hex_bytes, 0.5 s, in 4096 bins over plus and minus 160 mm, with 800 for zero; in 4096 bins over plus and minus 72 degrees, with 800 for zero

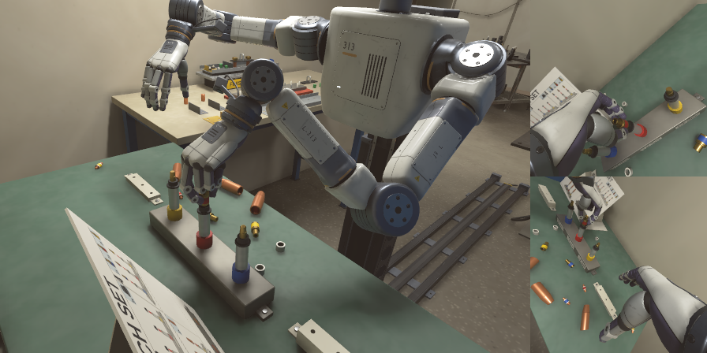R -208 271 867, 0 100 0, -32 0 -95, 96, tips 15 -12 123, 21 106 124, 4 106 125, -13 107 122, -28 104 102. L -86 347 559, 0 100 0, 78 0 62, 14, tips 15 -32 125, 24 -60 126, 6 -61 126, -10 -40 66, -22 -39 60. Base. Camera 502, 3 48 88, 100 -7 0

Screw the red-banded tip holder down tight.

8008008008008008000008008008008008008008008008008008008008008008007FE8018047FB803B91FFF80B7837CA7F181E7ED8008467DA8018007CE80B8007D3800800800
